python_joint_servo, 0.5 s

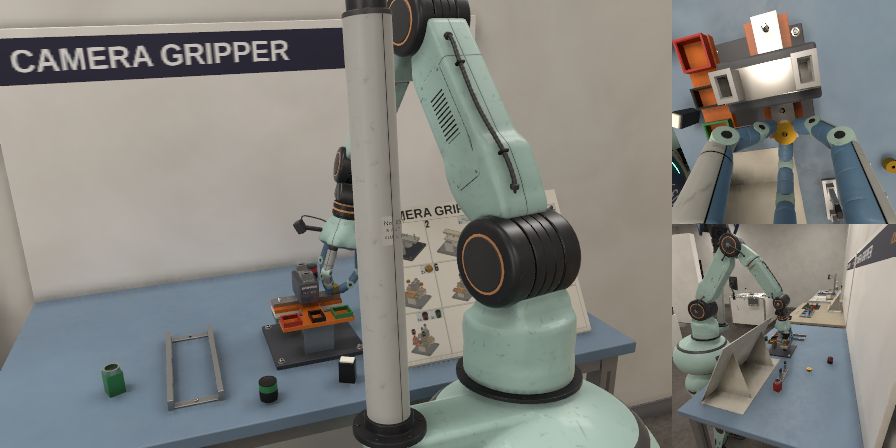R joints -10 24 115 21 36 35, 420 133 101, -3 23 -97, 75 -64 -17, 19, tips 0 -17 146, 17 9 147, -13 10 146. Torso joints 301. Base. Camera -625 420 574, 92 -26 -30, -29 -96 -4
arm.servo_j([-0.175, 0.416, 2.006, 0.359, 0.636, 0.606])
arm.gripper.move(0.019)
arm.move_thumb(0.000, -0.017, 0.146)
arm.move_index(0.017, 0.009, 0.147)
arm.move_middle(-0.013, 0.010, 0.146)
torso.move(0.301)
base.move(0.000, 0.000, 0.000)

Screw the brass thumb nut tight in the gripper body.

arm.servo_j([-0.179, 0.406, 2.024, 0.365, 0.610, 0.666])
arm.gripper.move(0.004)
arm.move_thumb(0.001, -0.004, 0.140)
arm.move_index(-0.006, 0.004, 0.135)
arm.move_middle(0.000, -0.008, 0.136)
